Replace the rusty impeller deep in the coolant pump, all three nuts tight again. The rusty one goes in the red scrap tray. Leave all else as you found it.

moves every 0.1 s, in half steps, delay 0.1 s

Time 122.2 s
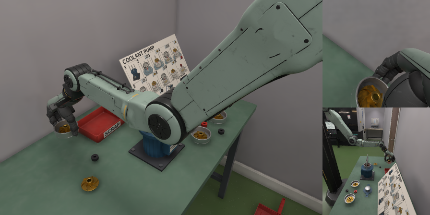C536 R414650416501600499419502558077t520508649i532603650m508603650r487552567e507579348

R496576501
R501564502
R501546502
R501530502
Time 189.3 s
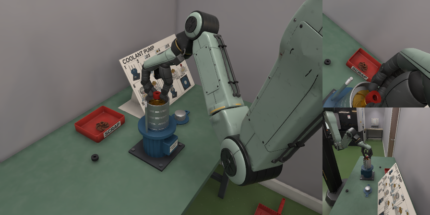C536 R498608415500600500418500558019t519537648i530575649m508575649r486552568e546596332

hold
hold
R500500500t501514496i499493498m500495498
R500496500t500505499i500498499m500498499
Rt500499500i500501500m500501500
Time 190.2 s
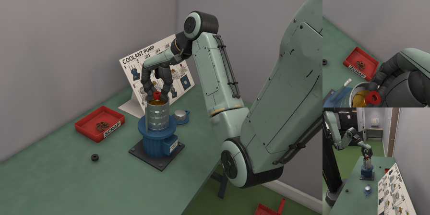C536 R498608415500600500419500558023t519534649i531577649m508577650r486552568e546596332

R523498487t500495500i500506500m500506500r500499503
R535498503i499506500m500505499r500499506
R539500523m500502499r500499506
R495500542m500500499r500499507
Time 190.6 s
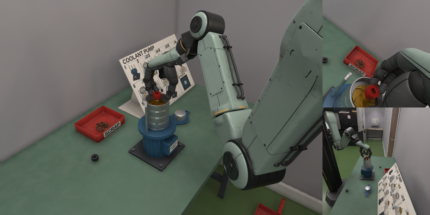C536 R503607415500600501419499558039t519530649i532592651m508584650r486550572e547596331

R448502547i498491499m500499500r500499506
R449500510i500495499r500498505
R476500466i500497500
R472500455t503501500i501499500
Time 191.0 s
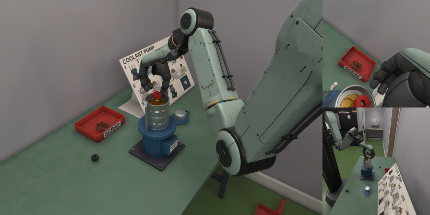C536 R496607419501600500419501558038t512526648i530583649m508584649r486548579e545595335

R462500461t509503500
R500500454t510509499
R546502451t506509499
R553502486t500502500
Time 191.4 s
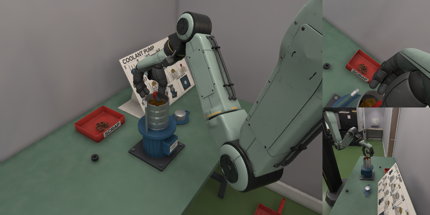C536 R495607410500600500419500558035t521529648i531583650m508583649r486548579e545596330

R538500529
R539502546t497498500m499492499
R539502546t498499500m499488498
R496502549m499491498
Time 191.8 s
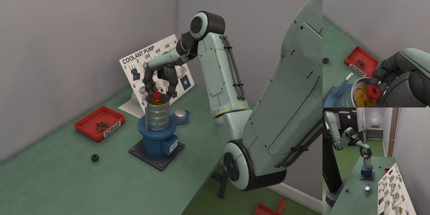C536 R503607415499600500418499558039t520530648i533591651m508585650r486548579e548596330

R451500544i497490499m500499500
R450498504m500502500
R474500464i500499500
R471500457t503501500i501501500
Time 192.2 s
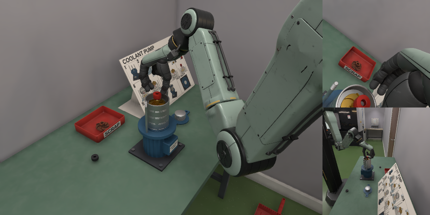C536 R496608420500600500419500558036t514527648i530582650m508582650r486548579e545594337

R461498464t508504500
R498500456t509509500
R546502448t505509499
R553502486t500502500
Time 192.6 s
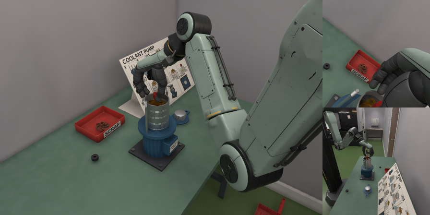C536 R497608409500600501419500558034t522530649i531583650m508583650r486548579e547597327

R538500531
R540502547t497498500
R539502546m499489498
R496502549t499499500i498494499m499491498
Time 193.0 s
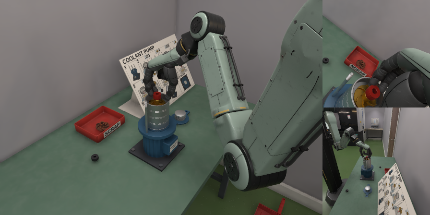C536 R503607415499600500418499558040t520530649i533591651m508585650r486548579e548596330

R449500545i497489499m500498500
R450498504i499496499m500501500
R474500464i500499500m500503501
R471502457i500501500
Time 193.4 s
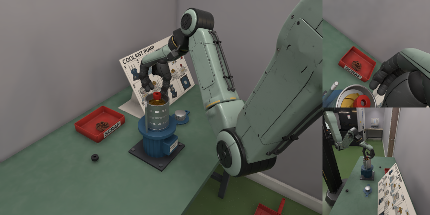C536 R496608419501600500419500558037t513525649i530581649m508582650r486548579e545595335

R461500464t507504500m500501500
R498500456t508509500i500501500
R546502451t504509499
R553502486t500502500
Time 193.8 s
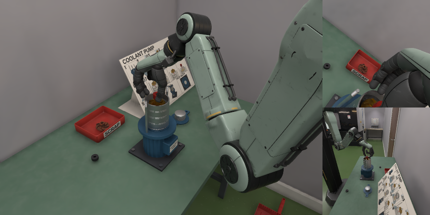C536 R495608410500600500419500558035t521529649i530583650m508583650r486548579e545596330

R538498531
R540502547t498498500m499492498
R539502546m499488498
R496502549m500491498
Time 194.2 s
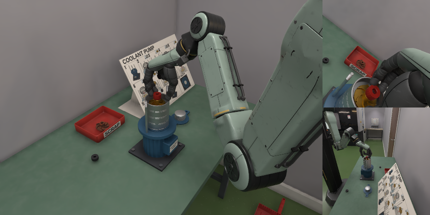C536 R503608415499600500418499558039t520530649i533592651m508585650r486548579e548596330

R449500545i498489499m500499500
R451498506i500497500m500502500
R473500465m500503501
R469500458i500501500
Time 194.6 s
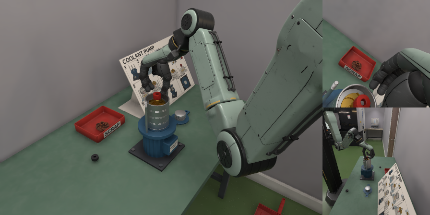C536 R497608420500600500419500558036t515527648i531582650m508582649r486548579e545595337

R461500464t507504500
R498500456t508509500
R544502450t504509499
R553502486t500502500
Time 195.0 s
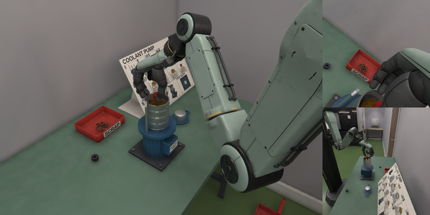C536 R495608410500600501419500558035t521529649i530583650m508583650r486548579e546596330

R538500531
R540502547t498498500m499492498
R539502546t499499500m498488497
R496502549m499491497
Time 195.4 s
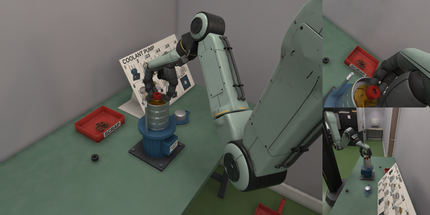C536 R503608417499600500418499558039t520529649i532592651m508583650r486548579e548596332

R449500545i498489499m500498500
R451498506i500496500m500502501
R473500465i500499500
R469500458i500501500m500502500
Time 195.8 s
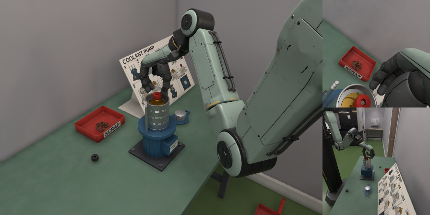C536 R497608420500600500419500558035t515527649i531581650m508582650r486548579e545595337

R460500465t507504500
R498500456t507509500
R546502451t504509499
R553502486t500502500
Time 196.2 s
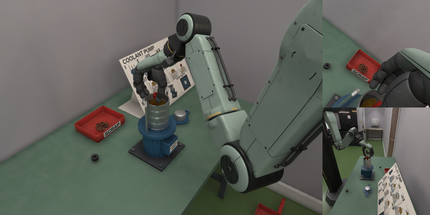C536 R495608410500600501419500558035t521529649i530583650m508583650r486548579e546596330

R538500531t499499500
R540502547t498498500m499492499
R539502546m499488498
R496502549m499490498
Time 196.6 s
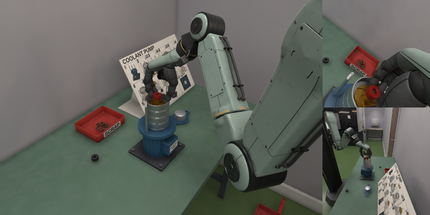C536 R503608415499600500418499558040t520530649i533592651m508585651r486548579e548596330

R449500545i498489498m500498499
R449498507i500496499m500502500
R478500466i500499500
R502500460i500501500
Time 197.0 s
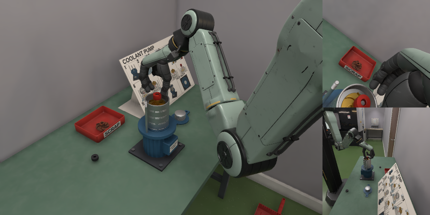C536 R497608419501600500419500558037t514526649i531582649m508582650r486548579e545595334

R513498474t506504500
R510500490i500501500
Rt501501500
hold
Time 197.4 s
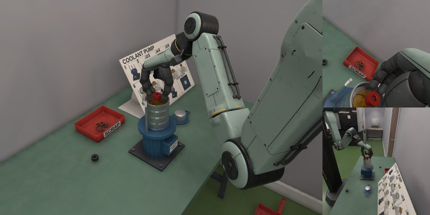C536 R498608415500600501419500558034t520530649i530583650m508583650r486548579e546596331

Rt499500500
R503498498
R513500490
R524502489
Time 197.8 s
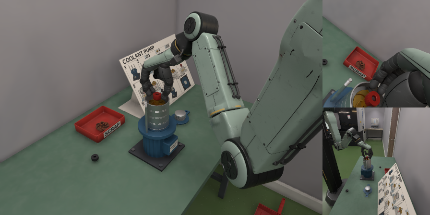C536 R499608414500600500419500558034t519530649i530583650m508583650r486548579e547596331

R537502504
R538502526
R493502543i498491499m500497499
R448502547i498487499m500499500
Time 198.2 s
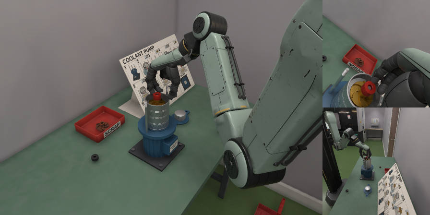C536 R502608419500600500419500558036t519530649i531586650m508583650r486548579e547596334

R451498508i499495499
R476498466i501500500
R471500457t503500500i500502500
R460500463t507503500
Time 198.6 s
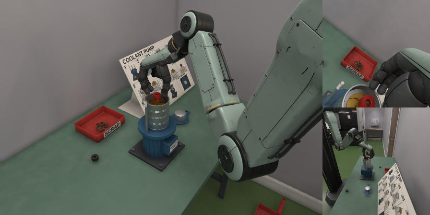C536 R496608418500600500419500559038t513525649i531581650m508583650r486548579e545595334

R498500456t508508499
R546502451t504507499
R553500486t500501500
R536498530
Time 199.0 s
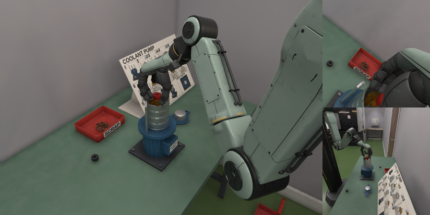C536 R498608408500600501419499558036t522530648i530583650m509588651r486548579e547597326

R540502547
R540502547t499499500m498487497
R497502551m499489497
R449500545i498488499m500498499
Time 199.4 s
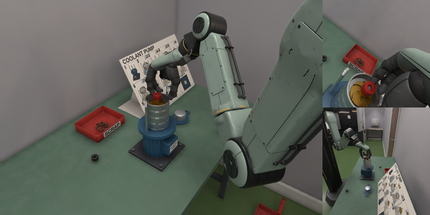C536 R503609419500600500419500558035t520529649i531586650m508581649r486548579e547595334

R448498505i500496499m500502500
R473500465i500499500
R471500460i500501500m500502501
R463498466t506505500
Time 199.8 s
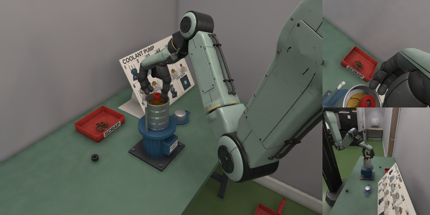C536 R495609416500600500419500558041t515522649i530582650m508583649r486548579e545596333

R498500456t506509499
R546502451t503508499
R553500486t500501500
R536498530
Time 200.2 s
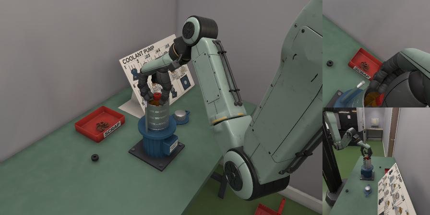C536 R498608409500600501419499558036t521531648i530583650m509589651r486548579e547597326

R540502547m499491497
R540504547t499499500m499487496
R497502551t499499500m500489497
R449500545i498488498m500498500
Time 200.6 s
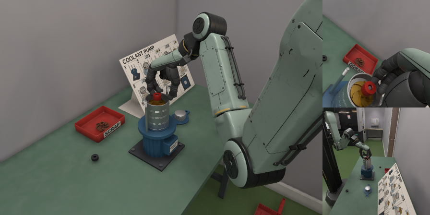C536 R504609418500600500419500558037t520530649i531589651m508582649r486548579e548596331

R449498507i500496499m500502501
R473500465i500499500
R469500458i500501501
R461498467t506504500
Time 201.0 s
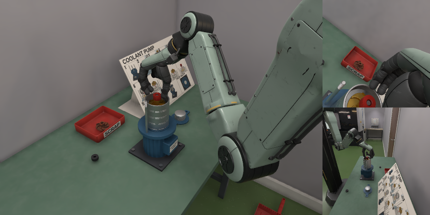C536 R495609416500600500419500558040t516523649i530582650m508583649r486548579e545596333

R498498458t506508499
R546502451t503507500
R553502486t500501500
R538500531
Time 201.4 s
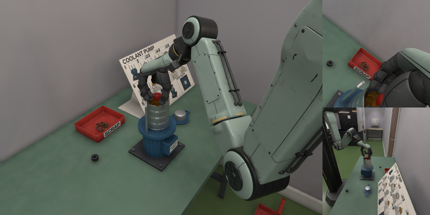C536 R498609409500600501419499558036t521531649i530583650m509588651r486548579e547597326

R540502547
R539502546t499499500m498487498
R497502551m499489498
R450500547i498488498m500498500
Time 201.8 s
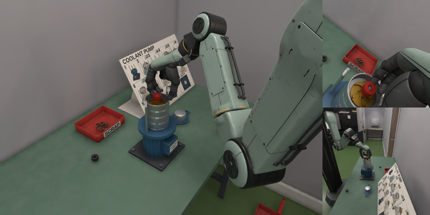C536 R503609419500600500419500558035t520529649i531585651m508581650r486548579e547596334

R451498506i500496499m500502500
R478500466i500500499
R502500460i500501500
R513498474501496502500t505503500
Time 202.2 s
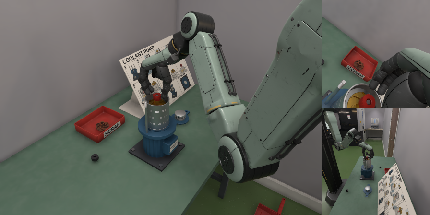C536 R497609417500600500419500558037t517526649i531582649m508582650r486548579e546595334

R511500491500472500500t502502500i500501501
R503502500499446498500t500501500
R499502506497434500500
R500500503498436501500
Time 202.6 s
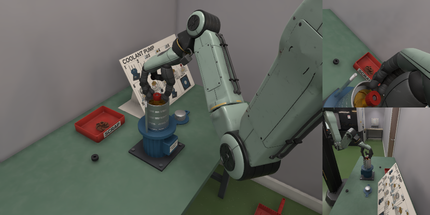C536 R499609415500600501406500534035t520529649i531583650m508583650r486548579e546595335

R500498500500460500500
hold
hold
R500500500498500501500
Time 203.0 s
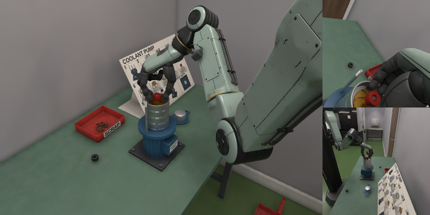C536 R499609415500600501401500510034t520529649i531583650m508583650r486548579e545593343

hold
hold
R498502501t500502500i500497500m500499500
R498504501t500505500i500494500m500496500
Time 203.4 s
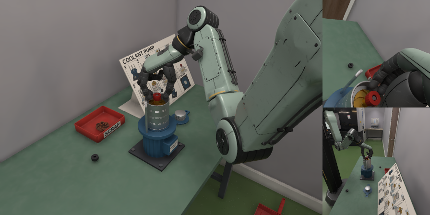C536 R499609415500600500401500510034t520529649i531583650m508583650r486548579e545593343

R500504503t500505500i500494500
Rt500505500i500493500m500496500
Rt500504500i500493500m500496500
Rt500499500i500498499m500496500
